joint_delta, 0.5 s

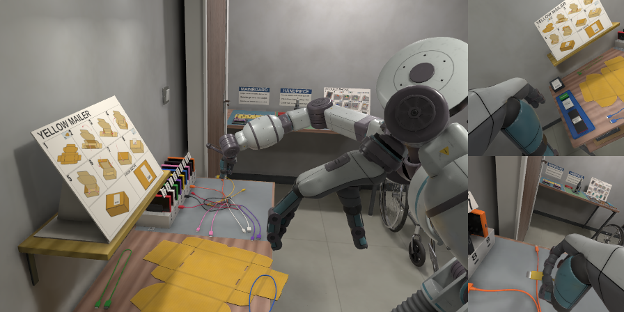R joints 123 67 -115 82 -120 80 -47, 741 -694 74, 22 0 -98, -27 -96 -6, 0, tips 27 53 134, 31 68 135, 9 56 78. L joints 25 82 51 130 92 -101 35, 458 449 479, 0 0 -100, -100 0 0, 119, tips 21 14 152, 30 -130 154, 6 -130 154. Torso joints 422. Base. Camera 566 998 825, 7 -94 -35, -100 -8 2

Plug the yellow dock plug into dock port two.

R535481494563498542536501t499514492i499487493m500500500 L501501500499501500500500 T499 B500500500
